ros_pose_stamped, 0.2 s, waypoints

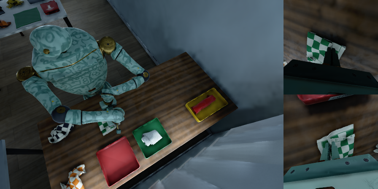R 485 38 54, -10 -26 -96, 0 -96 26, 7. L 366 43 54, 8 -27 -96, -1 96 -27, 2. Base. Camera 763 118 1005, -37 21 -91, 50 87 0
right_pose: {position: {x: 0.4851, y: 0.0379, z: 0.0538}, orientation: {x: 0.990, y: -0.008, z: -0.048, w: 0.133}}
right_gripper: {position: 0.0073}
left_pose: {position: {x: 0.3660, y: 0.0429, z: 0.0541}, orientation: {x: -0.010, y: 0.990, z: -0.136, w: 0.041}}
left_gripper: {position: 0.0024}
base: {forward: 0.0000, left: 0.0000, turn_left: 0.000}

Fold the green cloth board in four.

right_pose: {position: {x: 0.4847, y: 0.0491, z: 0.0369}, orientation: {x: 0.990, y: -0.008, z: -0.043, w: 0.135}}
right_gripper: {position: 0.0041}
left_pose: {position: {x: 0.3660, y: 0.0545, z: 0.0369}, orientation: {x: -0.009, y: 0.989, z: -0.139, w: 0.043}}
left_gripper: {position: 0.0000}
base: {forward: 0.0001, left: 0.0000, turn_left: 0.000}
